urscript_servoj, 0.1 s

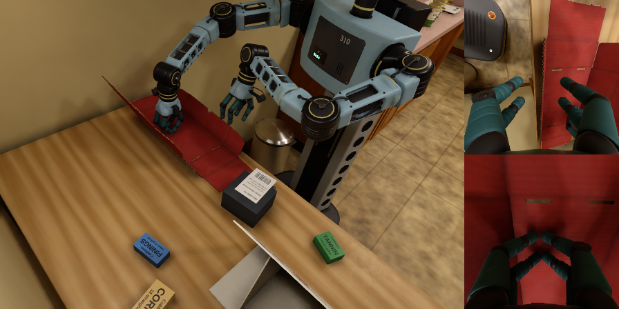R joints 79 29 -101 59 -90 71 17, 583 -221 796, 0 0 -100, -97 -24 0, 4, tips 19 -12 129, 19 8 129, -19 8 129, -19 -8 128. L joints 70 -1 -84 94 -124 101 104, 395 -90 890, 24 6 -97, 94 23 25, 55, tips 18 35 131, 19 -36 131, -19 -36 131, -19 36 131. Torso joints 681. Base. Camera 892 607 1541, -43 -58 -70, -86 50 11
servoj([1.3773, 0.5032, -1.7569, 1.0238, -1.5767, 1.2389, 0.2975]) # right
rq_move(247) # right
set_thumb([0.019, -0.012, 0.129]) # right
set_index([0.019, 0.008, 0.129]) # right
set_middle([-0.019, 0.008, 0.129]) # right
set_ring([-0.019, -0.008, 0.128]) # right
servoj([1.2148, -0.0254, -1.4719, 1.6329, -2.1694, 1.7610, 1.8171]) # left
rq_move(129) # left
set_thumb([0.018, 0.035, 0.131]) # left
set_index([0.019, -0.036, 0.131]) # left
set_middle([-0.019, -0.036, 0.131]) # left
set_ring([-0.019, 0.036, 0.131]) # left
set_torso([0.681])
set_base([0.000, 0.000, 0.0000])

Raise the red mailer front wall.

servoj([1.3515, 0.3896, -1.7410, 0.8296, -1.5510, 1.2452, 0.2058]) # right
rq_move(222) # right
set_thumb([0.019, -0.015, 0.131]) # right
set_index([0.019, 0.015, 0.131]) # right
set_middle([-0.019, 0.015, 0.131]) # right
set_ring([-0.019, -0.016, 0.131]) # right
servoj([1.2255, -0.0050, -1.4625, 1.5966, -2.1646, 1.7394, 1.7714]) # left
rq_move(128) # left
set_middle([-0.019, -0.035, 0.131]) # left
set_base([-0.013, -0.002, -0.0091])
